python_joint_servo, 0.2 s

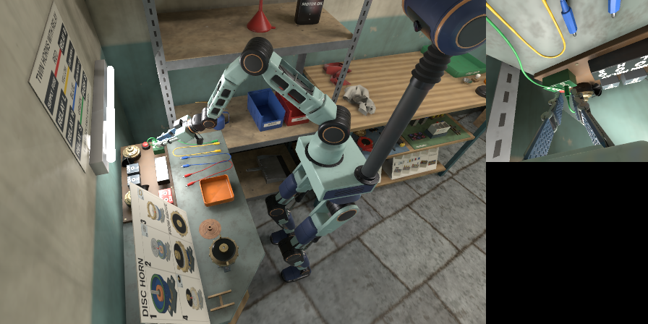R joints 28 50 -1 105 -19 -31 4, 663 -300 82, 78 -24 -58, 24 97 -9, 21. Torso joints 390. Base. Camera 532 658 1017, -17 -63 -76, -98 22 4
arm.servo_j([0.495, 0.876, -0.016, 1.836, -0.335, -0.538, 0.077])
arm.gripper.move(0.021)
torso.move(0.390)
base.move(0.000, 0.000, 0.000)

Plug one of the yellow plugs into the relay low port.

arm.servo_j([0.515, 0.761, -0.010, 1.935, -0.369, -0.490, 0.087])
